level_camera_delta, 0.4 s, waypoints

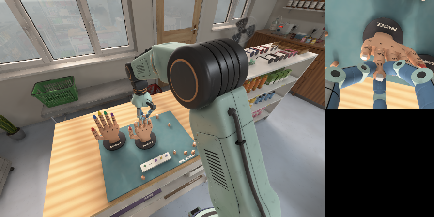R -97 489 470, 2 100 -3, -98 1 -21, 12, tips 0 -14 146, 11 7 146, -13 7 146. Base. Camera 712, 0 68 73, 100 0 0

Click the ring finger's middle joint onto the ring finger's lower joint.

R500507500500500500516t499530479i464479466m535481471
